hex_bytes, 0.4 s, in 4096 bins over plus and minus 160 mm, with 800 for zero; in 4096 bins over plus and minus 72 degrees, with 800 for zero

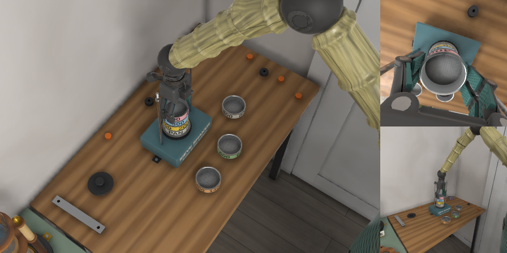R -41 1282 842, 0 100 0, 58 0 82, 78. Camera 1458, 0 86 52, 100 0 0

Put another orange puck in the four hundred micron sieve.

8067FE7E88047FF800351
